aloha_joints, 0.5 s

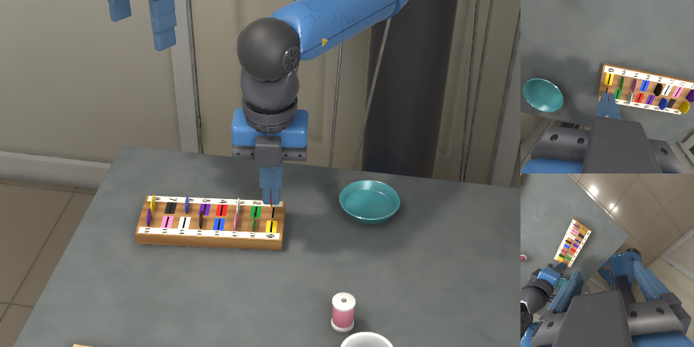R joints -33 33 82 0 -115 33, 528 74 255, 0 0 -100, 0 -100 0, 94. L joints 8 7 86 0 -93 37, 475 271 59, 0 0 -100, 71 -71 0, 0. Torso joints 816. Camera 1035 937 800, -49 -60 -63, -76 64 -2
[0.139, 0.119, 1.500, -0.001, -1.621, 0.648, 0.00, -0.574, 0.579, 1.432, 0.000, -2.009, 0.574, 1.00, 0.816]

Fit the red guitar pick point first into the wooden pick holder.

[0.058, 0.196, 1.462, 0.000, -1.662, 0.728, 0.00, -0.574, 0.579, 1.432, 0.000, -2.009, 0.574, 1.00, 0.816]
